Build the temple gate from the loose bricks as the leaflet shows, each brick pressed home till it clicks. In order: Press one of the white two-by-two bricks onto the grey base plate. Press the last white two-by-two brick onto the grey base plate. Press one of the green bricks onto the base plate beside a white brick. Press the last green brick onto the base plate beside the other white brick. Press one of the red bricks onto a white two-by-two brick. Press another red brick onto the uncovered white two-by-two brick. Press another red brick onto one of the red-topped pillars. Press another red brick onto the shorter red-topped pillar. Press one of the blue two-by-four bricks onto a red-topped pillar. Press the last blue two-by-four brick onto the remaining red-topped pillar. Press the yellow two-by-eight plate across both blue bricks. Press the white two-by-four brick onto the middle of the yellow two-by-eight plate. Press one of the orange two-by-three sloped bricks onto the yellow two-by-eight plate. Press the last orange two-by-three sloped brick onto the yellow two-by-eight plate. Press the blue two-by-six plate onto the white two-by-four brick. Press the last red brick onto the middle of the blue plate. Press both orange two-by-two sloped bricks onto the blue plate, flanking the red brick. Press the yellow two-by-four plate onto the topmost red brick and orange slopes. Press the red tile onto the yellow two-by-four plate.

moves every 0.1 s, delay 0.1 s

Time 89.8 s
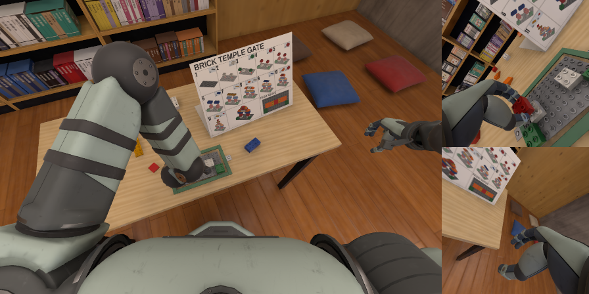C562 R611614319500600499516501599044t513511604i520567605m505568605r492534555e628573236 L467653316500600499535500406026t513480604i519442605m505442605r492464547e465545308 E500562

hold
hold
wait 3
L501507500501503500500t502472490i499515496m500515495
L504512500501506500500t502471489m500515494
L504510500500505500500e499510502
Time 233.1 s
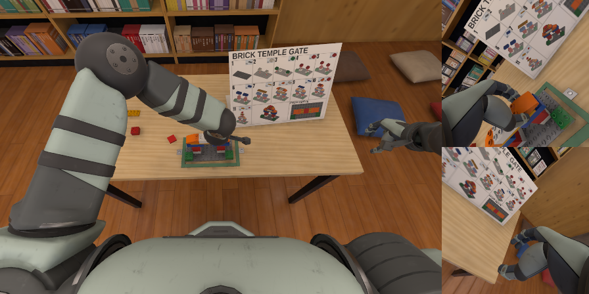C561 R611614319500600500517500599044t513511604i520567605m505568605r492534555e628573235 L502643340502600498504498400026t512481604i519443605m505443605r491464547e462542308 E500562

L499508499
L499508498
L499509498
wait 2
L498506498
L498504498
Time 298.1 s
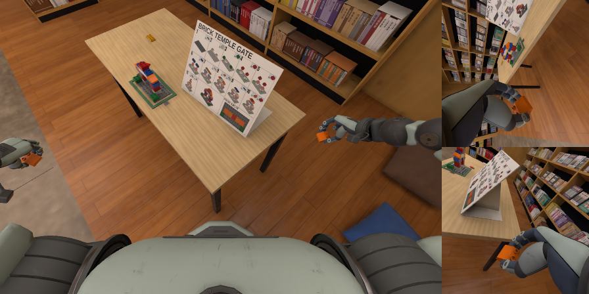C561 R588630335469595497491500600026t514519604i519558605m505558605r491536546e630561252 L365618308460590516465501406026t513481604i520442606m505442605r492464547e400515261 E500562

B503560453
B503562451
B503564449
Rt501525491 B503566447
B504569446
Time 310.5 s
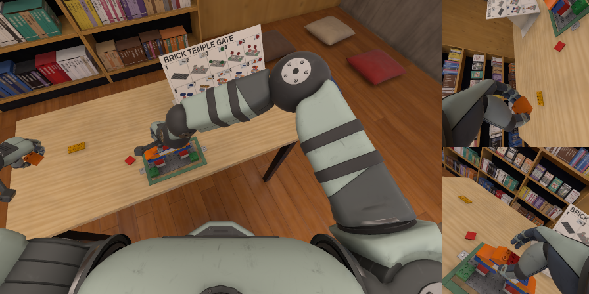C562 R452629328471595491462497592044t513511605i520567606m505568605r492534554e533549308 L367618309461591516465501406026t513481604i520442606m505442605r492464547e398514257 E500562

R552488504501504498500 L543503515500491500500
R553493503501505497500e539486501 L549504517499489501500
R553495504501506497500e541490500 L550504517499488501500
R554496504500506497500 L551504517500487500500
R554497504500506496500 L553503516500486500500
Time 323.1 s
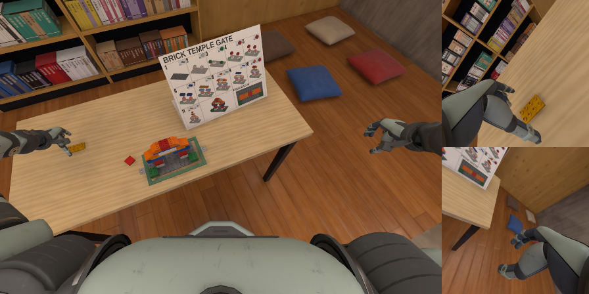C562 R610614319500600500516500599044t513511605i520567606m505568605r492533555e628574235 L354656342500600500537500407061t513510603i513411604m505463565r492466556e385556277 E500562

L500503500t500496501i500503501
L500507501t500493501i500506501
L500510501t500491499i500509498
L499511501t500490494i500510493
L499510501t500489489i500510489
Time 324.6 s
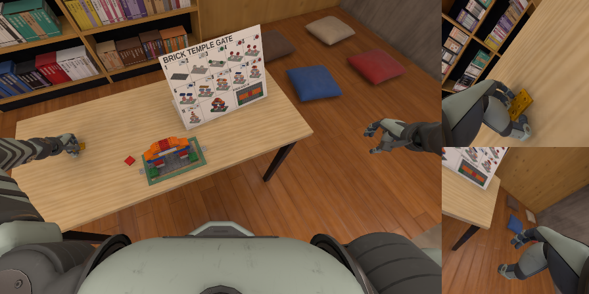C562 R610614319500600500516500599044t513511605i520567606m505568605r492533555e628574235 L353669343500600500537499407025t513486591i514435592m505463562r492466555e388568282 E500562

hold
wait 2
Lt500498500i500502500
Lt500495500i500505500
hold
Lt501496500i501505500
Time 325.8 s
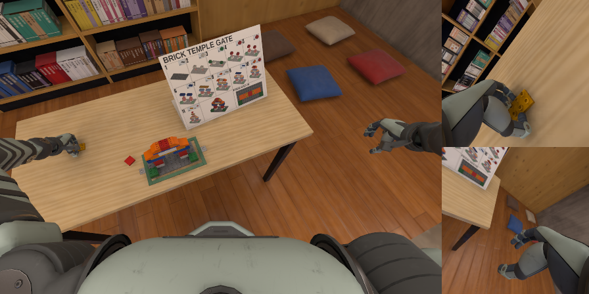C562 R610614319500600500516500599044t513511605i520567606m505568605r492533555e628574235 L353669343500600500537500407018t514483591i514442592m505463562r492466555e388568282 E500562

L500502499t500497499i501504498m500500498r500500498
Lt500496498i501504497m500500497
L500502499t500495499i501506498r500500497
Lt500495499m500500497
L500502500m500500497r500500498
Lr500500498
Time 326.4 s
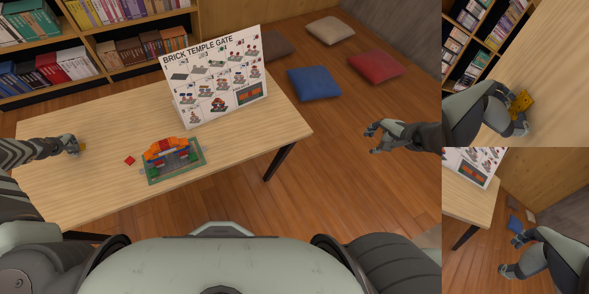C562 R610614319500600500516500599044t513511605i520567606m505568605r492533555e628574235 L353669343500600500537500407017t514482591i514442592m505463559r492466553e388569282 E500562

hold
Lm500500497r500500498
hold
Lr500500498
Lm500500498r500499498
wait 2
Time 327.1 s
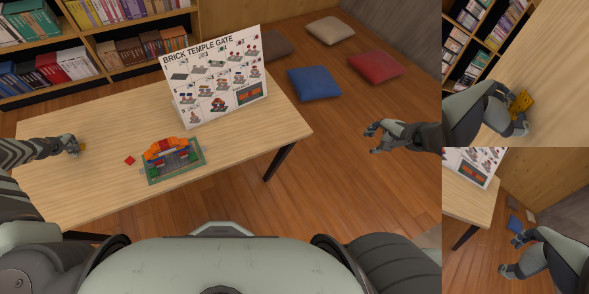C561 R610614319500600500516500599044t513511605i520567606m505568605r492533555e628574235 L353669343500600500537500407017t514482591i514442592m505463554r492465548e388569282 E500562

L500498500
L500495500m500499499r500499499
L501492499
L504488499
L514481498
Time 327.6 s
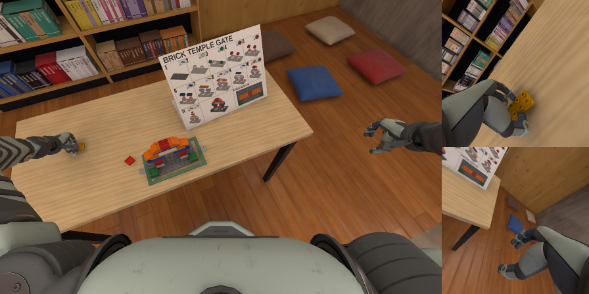C562 R610614319500600500516500599044t513511605i520567606m505568605r492533555e628574235 L354666343500600500537500407017t514482591i514443592m505462552r492464547e387566281 E500562

L524476496
L536476495500500499500
L544479493499500498500
L548481493499499498500
L549482494499499498500
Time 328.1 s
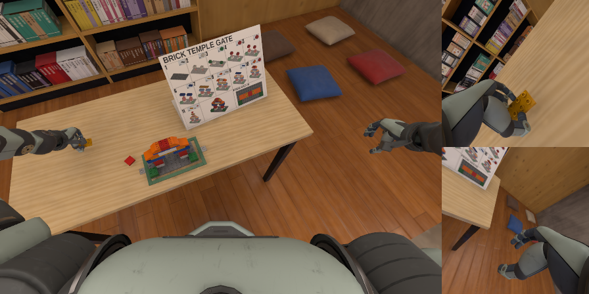C562 R610614319500600500516500599044t513511605i520567606m505568605r492533555e628574235 L371654341502600499538499407017t514482591i514443592m505462552r492464547e387550278 E500562

L549482494499499498500
L548482494499499498500e507479499
L548483493499500497500e508481500
L548483493499500497500e513481505
L548482494499499498500e517480509
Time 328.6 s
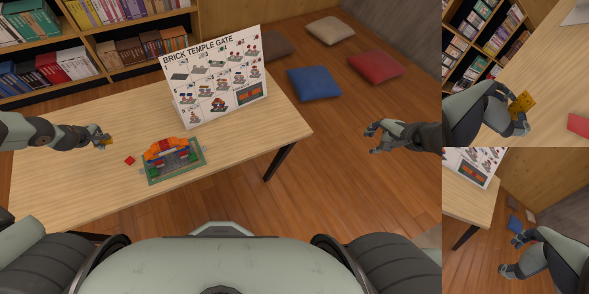C562 R610614319500600500516500599044t513511605i520567606m505568605r492533555e628574235 L397644337506600498539496408017t514482591i514443592m505462552r492464547e390538277 E500562

L548482494499499498500
L548482494499499498500
L548483493499499498500
L548482494499499498500
L548482494499499498500
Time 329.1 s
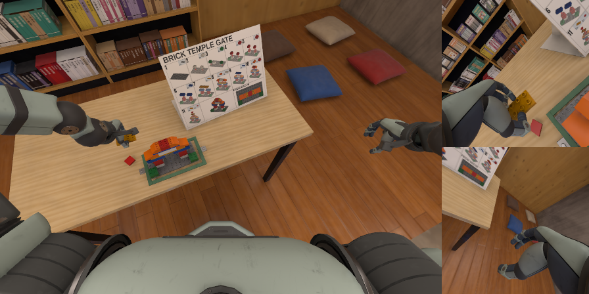C562 R610614319500600500516500599044t513511605i520567606m505568605r492533555e628574235 L423634334509600497541493409017t514482591i514443592m505462552r492464547e402527284 E500562

L548482494499499498500
L548484493
L546491493500500498500
L541500494500500498500
L525510496
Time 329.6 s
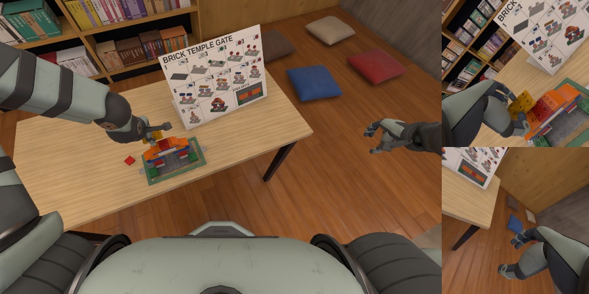C562 R610614319500600500516500599044t513511605i520567606m505568605r492533555e628574235 L448627331512599496541491409017t514482591i514443592m505462552r492464547e423518291 E500562

L510515499
L502511500e501509508
L500505499
hold
hold
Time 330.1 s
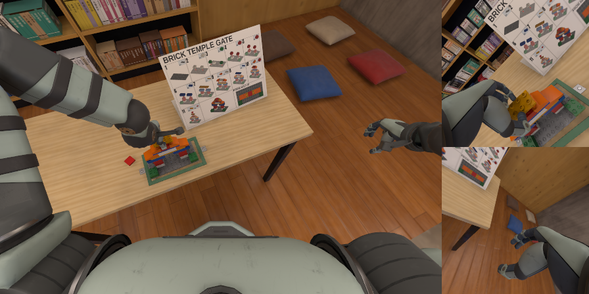C562 R610614319500600500516500599044t513511605i520567606m505568605r492533555e628574235 L454631330513599495541491409017t514482591i514443592m505462552r492464547e430521296 E500562

Lt501495497
hold
hold
hold
hold
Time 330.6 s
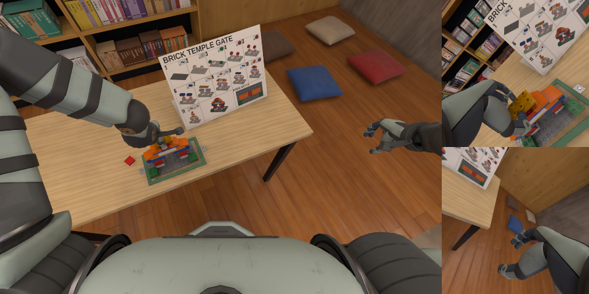C562 R610614319500600500516500599044t513511605i520567606m505568605r492533555e628574235 L454631330513599495541491409017t515481591i514442592m505462552r492464547e430521296 E500562

L498501499
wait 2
L500500499
hold
L500501499
L500504497504501500500
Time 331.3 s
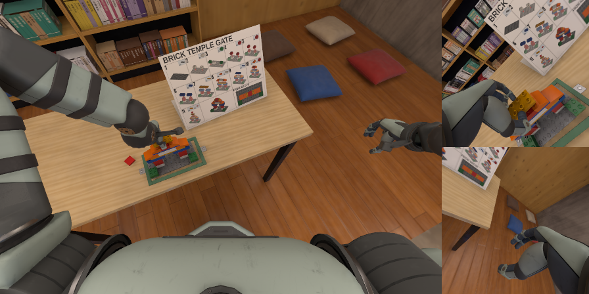C562 R610614319500600500516500599044t513511605i520567606m505568605r492533555e628574235 L453631330513599496541491409017t515481591i514442592m505462552r492464547e430521296 E500562

L500507496507503501500
L501507497506503501500
L501505500t498496498i501507498
L499504501
L497502501
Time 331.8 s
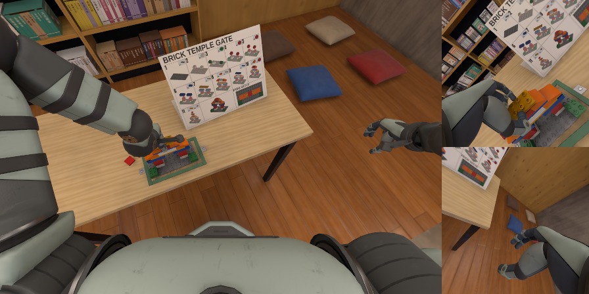C562 R610614319500600500516500599044t513511605i520567606m505568605r492533555e628574235 L454634330512599502538498408017t514481591i514442592m505462552r492464547e432524299 E500562

L496501499
L497501496
L500501495
L502501496
L503502499
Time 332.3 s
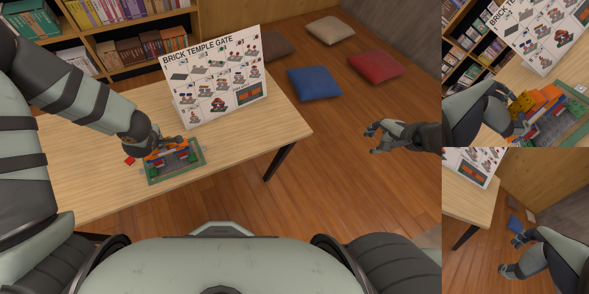C562 R610614319500600500516500599044t513511605i520567606m505568605r492533555e628574235 L453634329512599503538498408017t514481591i514442592m505462552r492464547e431524299 E500562

L502502502
L499501503
L497501502
L496501499
L497502497
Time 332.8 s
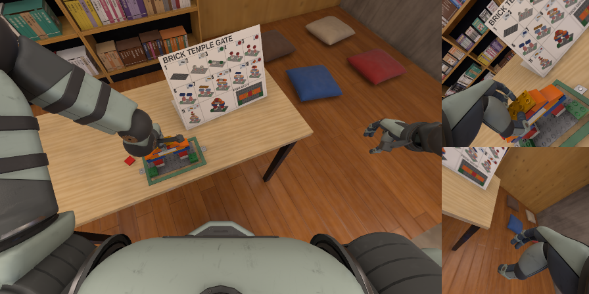C562 R610614319500600500516500599044t513511605i520567606m505568605r492533555e628574235 L453634330512599502538498408017t514481591i514442593m505462552r492464547e432524299 E500562

L499502497
L500503498
L500503498
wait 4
L499504498t500498499i501504499
Lt499500500i500501500
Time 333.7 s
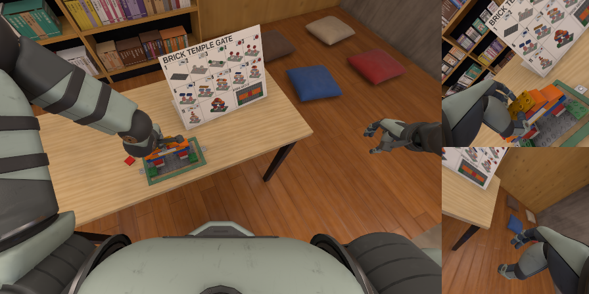C562 R610614319500600500516500599044t513511605i520567606m505568605r492533555e628574235 L453634330512599503538498408017t514481591i514442593m505462552r492464547e432524299 E500562

Lt500501500i500499500
L500502498
Lt500502500i500499500
L500499498t500502500i500499500
L500495497t499505500i499495499
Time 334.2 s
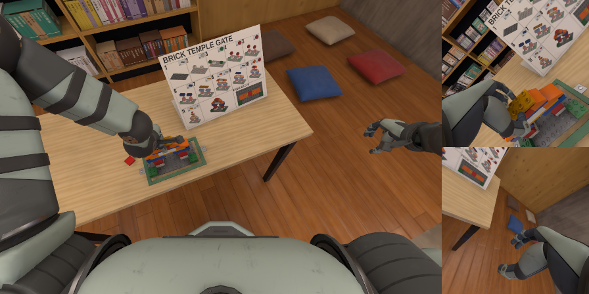C562 R610614319500600500516500599044t513511605i520567606m505568605r492533555e628574235 L453635329512599502538498408019t514482591i514440593m505462552r492464547e432524299 E500562

L501491495t499508500i499490498m500501504r500501504
L503491492499500503500t498505500i499492498m500501505
L504494488498501507500t499503500i499496500m500500505r500501504
L505498487498501508500t501500500i500501500m500500505r500501504
L506501487499501507500t501500500m500500505r500501504
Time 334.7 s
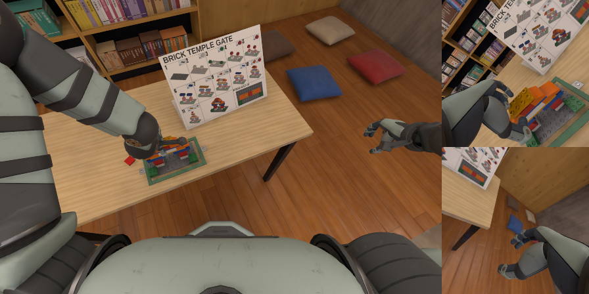C562 R610614319500600500516500599044t513511605i520567606m505568605r492533555e628574235 L455631325506600500538498407030t512489591i513431591m505463557r492465551e438520298 E500562

L503505491499501505500
L500508496r500500502
L499511499m500500501r500500501
L499512499
L500511498
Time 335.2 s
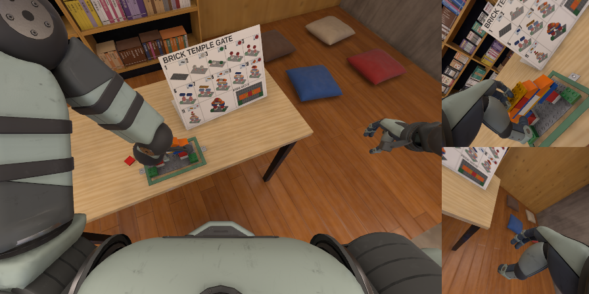C562 R610614319500600500516500599044t513511605i520567606m505568605r492533555e628574235 L456634323500600500537500407028t513489591i513433590m505463562r492466555e448522300 E500562

L500513497
L500514497i500499503
L500513497i499498504
Li499498506
L501509497
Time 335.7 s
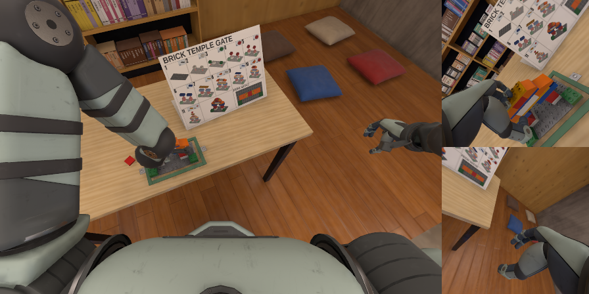C561 R610614319500600500516500599044t513511605i520567606m505568605r492533555e628574236 L455636323499600502537502407028t513489591i514434587m505463562r492466555e450525302 E500562

L501502496i499497507
L501495496i499496507
L500494497
L499494498i499498503
Li500501499
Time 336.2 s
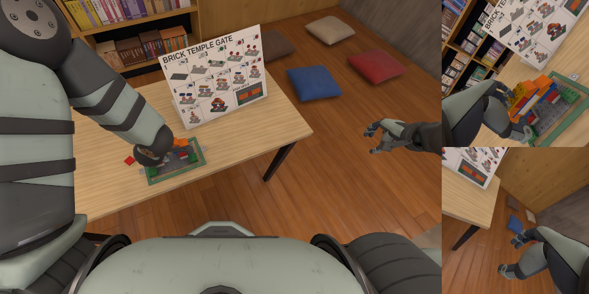C562 R610614319500600500516500599044t513511605i520567606m505568605r492533555e628574235 L456633322500600500537500407030t513489591i513430595m505463562r492466555e449522300 E500562

L500498499i501502497
hold
Li500501498
L499500500
L498491500
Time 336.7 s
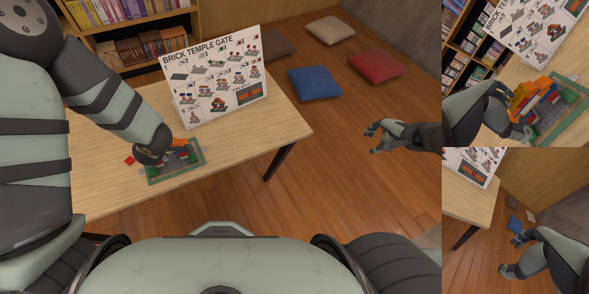C562 R610614319500600500516500599044t513511605i520567606m505568605r492533555e628574235 L456632322500600499537499407029t513489591i513432592m505463562r492466555e448520299 E500562

L497483502500501500500e484486488
L489486510500505500500
L481494518500510500500
L477504520500514499500
L477512517500516499500
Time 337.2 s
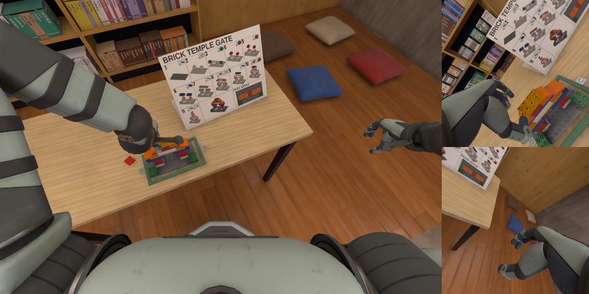C562 R610614319500600500516500599044t513511605i520567606m505568605r492533555e628574235 L451626328500600499527499404029t513489591i513432592m505463562r492466555e434517294 E500562

L475516511501518500500
L474517506501519500500
L474518502500519500500
L474518500500518500500
L474518498500518500500
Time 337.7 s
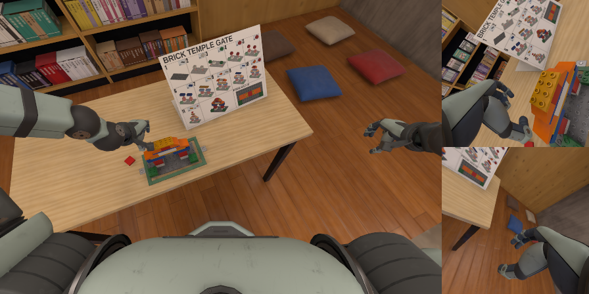C562 R610614319500600500516500599044t513511605i520567606m505568605r492533555e628574235 L438635333500600499495499400029t513489591i513432592m505463562r492466555e404528286 E500562

L474518496501519500500
L474518495501519500500
L474518494500518500500
L474518494500518500500
L474519494500518500500
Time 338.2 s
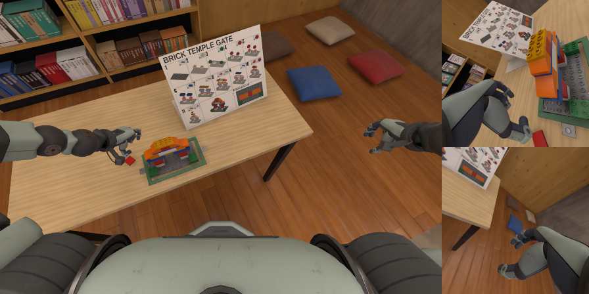C562 R610614319500600500516500599044t513511605i520567606m505568605r492533555e628574235 L423644331500600500462500407029t513489591i513432592m505463562r492466555e388539275 E500562

L475521494500518500500
L476522495500516500500
L482520496500510500500
L489518497500504500500
L496511499
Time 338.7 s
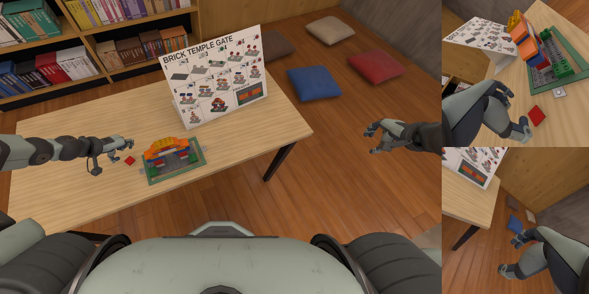C562 R610614319500600500516500599044t513511605i520567606m505568605r492533555e628574235 L412654329500600500440500420029t513489591i513432592m505463562r492466555e385547273 E500562

L499504499
hold
hold
hold
L499509498
L498518497500499500500
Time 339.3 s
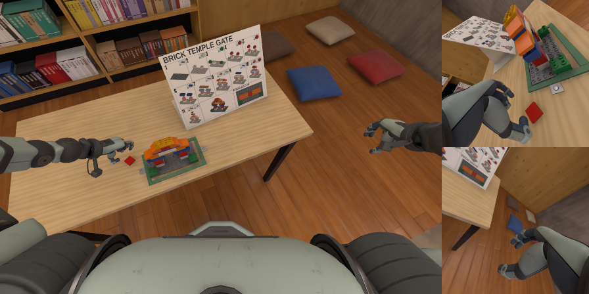C562 R610614319500600500516500599044t513511605i520567606m505568605r492533555e628574235 L411656329500600500440500420029t513489591i513432592m505463562r492466555e385549274 E500562

L498525497
L498526498
L499522499
L500515499
L501508499
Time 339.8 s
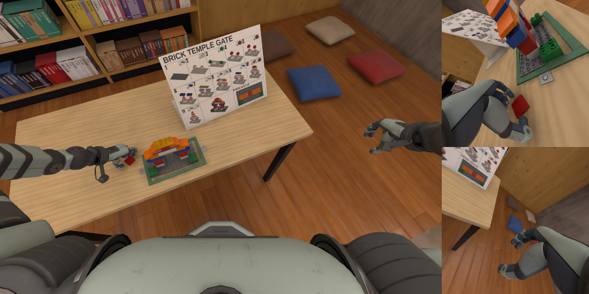C562 R610614319500600500516500599044t513511605i520567606m505568605r492533555e628574235 L410668328500600500440500420029t513489591i513432592m505463562r492466555e386558278 E500562

L500503499
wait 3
Lt500496500i500504500
Lt501495500i501505500
Li501505500
Lt501497500i501505500
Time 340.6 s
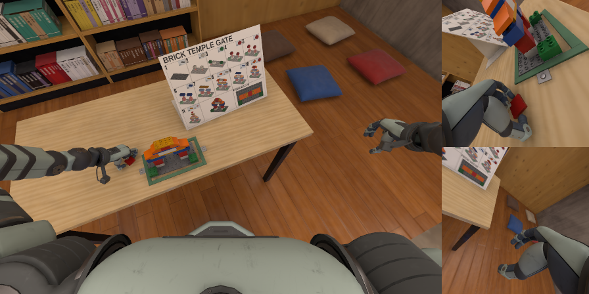C562 R610614319500600500516500599044t513511605i520567606m505568605r492533555e628574235 L411669328500600500440500420023t513486591i513436592m505463562r492466555e386560279 E500562

Lt500498500i500505500
Li501505500
Lt500498500i501505500
Lt500501500i500501500
L500501500t500499499i500502499m500500499r500500499
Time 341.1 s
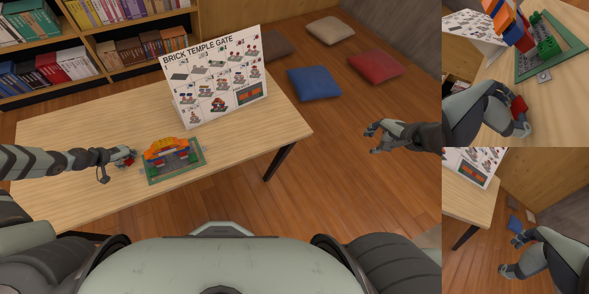C562 R610614319500600500516500599044t513511605i520567606m505568605r492533555e628574235 L411669328500600500440500420018t514483591i515442592m505463562r492466555e386560279 E500562

L500502500t500496499i500504498m500500497r500500497
hold
L500502499t500494499i501506499m500500497
Lm500500497r500500498
Lr500500498
